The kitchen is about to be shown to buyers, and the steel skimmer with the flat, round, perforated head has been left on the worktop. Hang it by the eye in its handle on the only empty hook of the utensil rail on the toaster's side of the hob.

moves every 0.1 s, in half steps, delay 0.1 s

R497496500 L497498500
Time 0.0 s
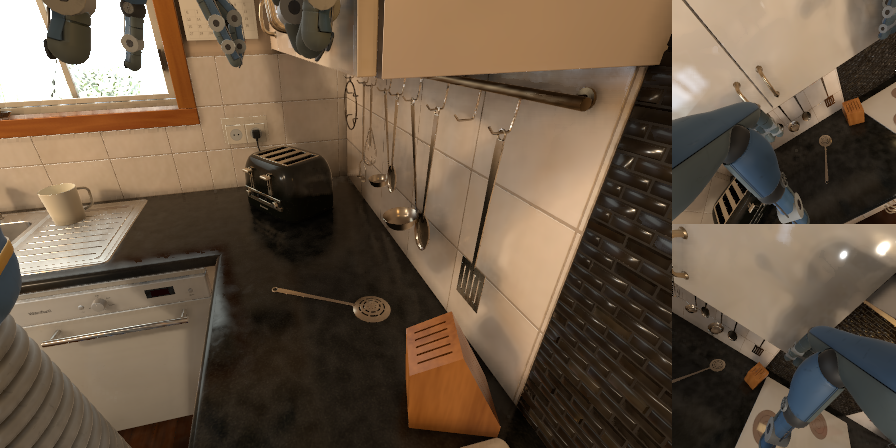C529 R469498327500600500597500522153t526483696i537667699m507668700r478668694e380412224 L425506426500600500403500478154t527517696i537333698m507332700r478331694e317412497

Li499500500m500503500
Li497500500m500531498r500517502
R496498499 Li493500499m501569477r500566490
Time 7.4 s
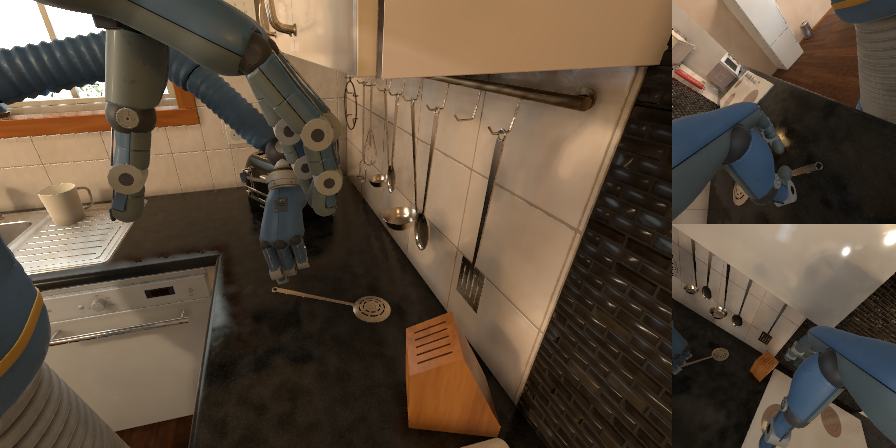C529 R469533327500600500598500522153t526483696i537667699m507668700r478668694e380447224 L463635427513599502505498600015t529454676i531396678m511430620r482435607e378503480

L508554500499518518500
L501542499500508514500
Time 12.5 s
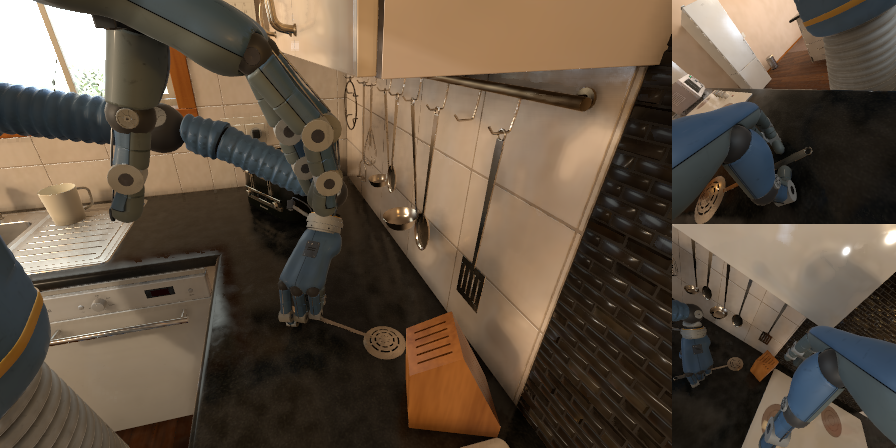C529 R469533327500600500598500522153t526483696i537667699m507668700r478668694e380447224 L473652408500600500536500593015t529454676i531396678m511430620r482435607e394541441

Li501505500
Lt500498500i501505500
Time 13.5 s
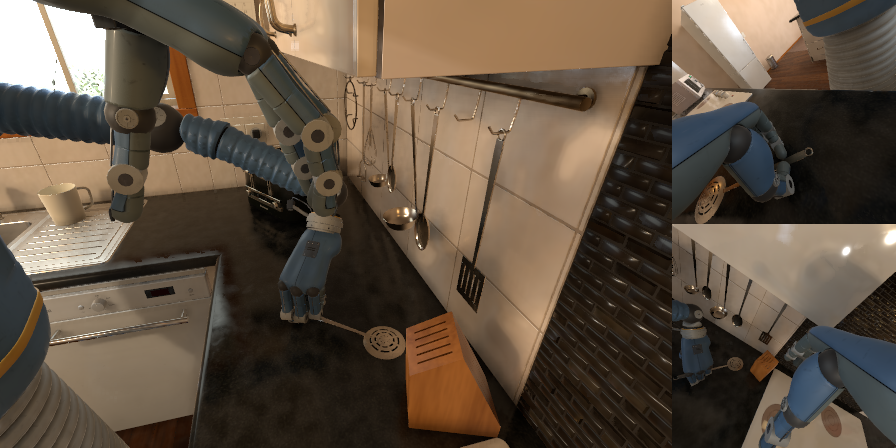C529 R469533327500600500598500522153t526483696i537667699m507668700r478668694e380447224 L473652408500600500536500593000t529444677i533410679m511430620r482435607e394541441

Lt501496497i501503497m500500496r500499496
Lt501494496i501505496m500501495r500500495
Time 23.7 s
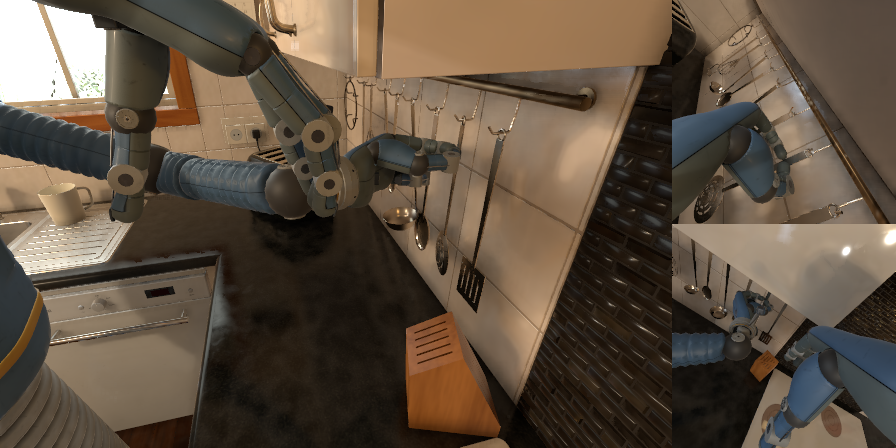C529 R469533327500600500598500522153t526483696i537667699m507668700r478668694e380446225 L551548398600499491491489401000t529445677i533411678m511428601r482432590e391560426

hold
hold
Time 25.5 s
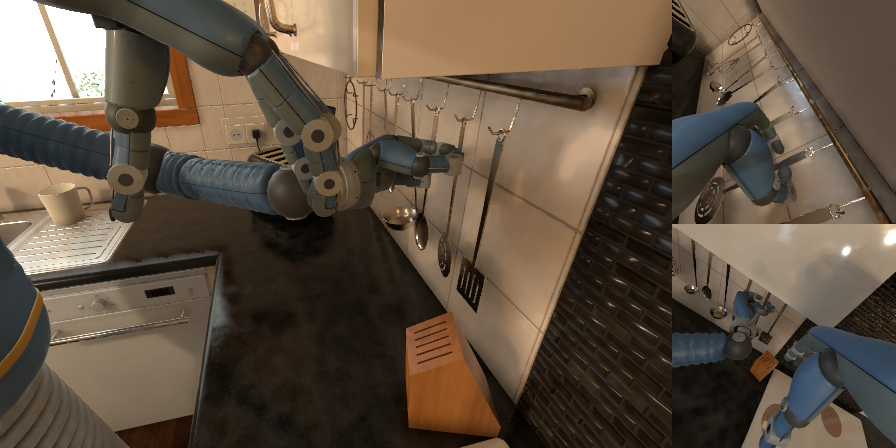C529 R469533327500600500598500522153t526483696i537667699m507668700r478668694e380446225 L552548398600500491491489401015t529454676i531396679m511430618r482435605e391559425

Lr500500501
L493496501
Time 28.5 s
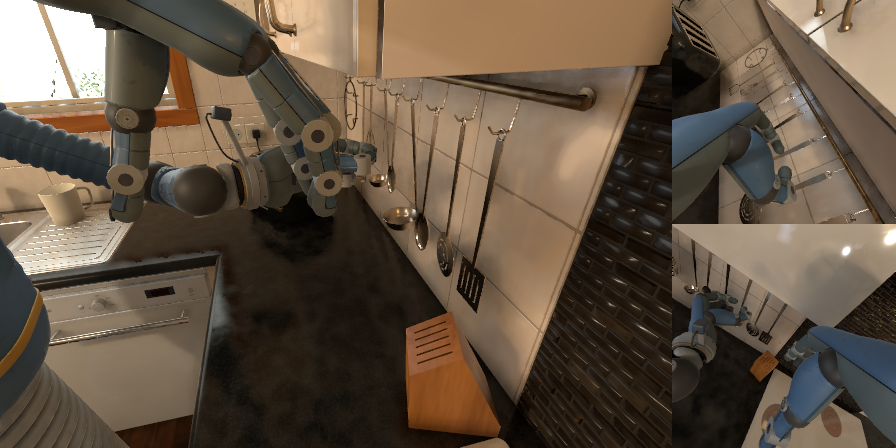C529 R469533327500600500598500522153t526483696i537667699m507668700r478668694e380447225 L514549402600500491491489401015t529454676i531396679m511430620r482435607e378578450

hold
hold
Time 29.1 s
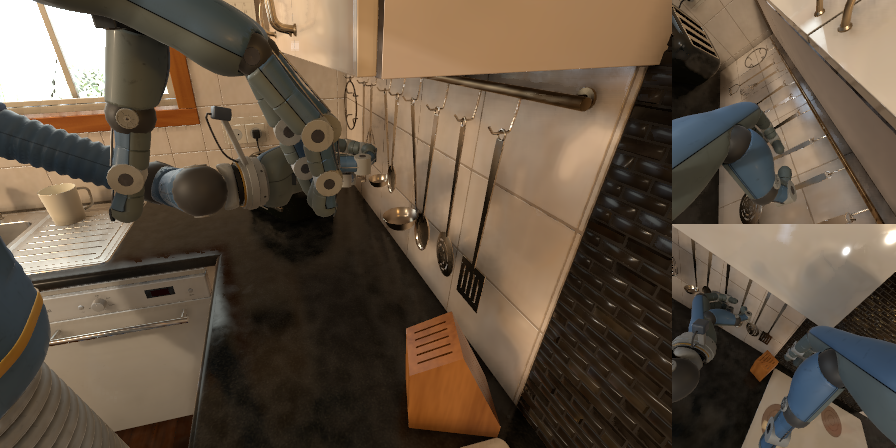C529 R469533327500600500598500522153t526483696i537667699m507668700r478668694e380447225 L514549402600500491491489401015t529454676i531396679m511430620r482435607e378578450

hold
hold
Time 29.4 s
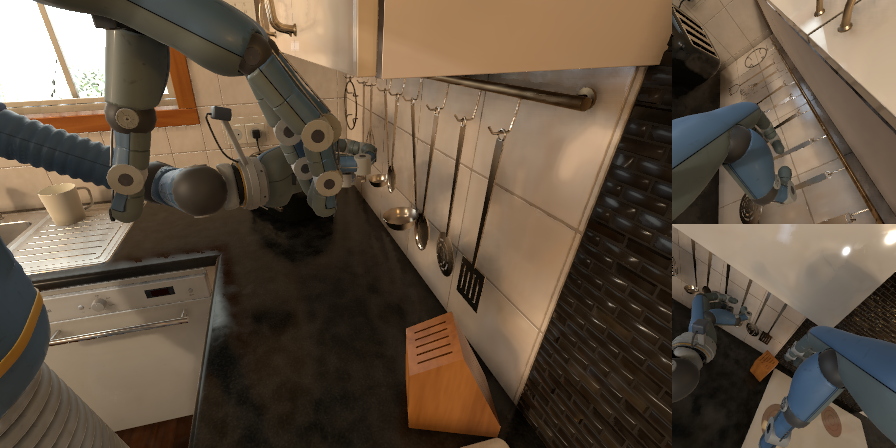C529 R469533327500600500598500522153t526483696i537667699m507668700r478668694e380447225 L514549402600500491491489401015t529454676i531396679m511430620r482435607e378578450

hold
hold
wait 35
done
